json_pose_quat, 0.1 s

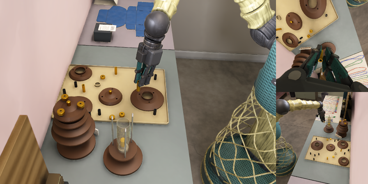R 770 -223 1105, 21 4 -98, -16 99 0, 14. Base. Camera 1189 420 1765, -39 -62 -69, -87 49 5
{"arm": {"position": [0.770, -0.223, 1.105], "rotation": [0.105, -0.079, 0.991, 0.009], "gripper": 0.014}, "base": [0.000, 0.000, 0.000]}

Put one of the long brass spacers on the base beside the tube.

{"arm": {"position": [0.802, -0.184, 1.118], "rotation": [0.109, -0.092, 0.990, 0.009], "gripper": 0.009}}
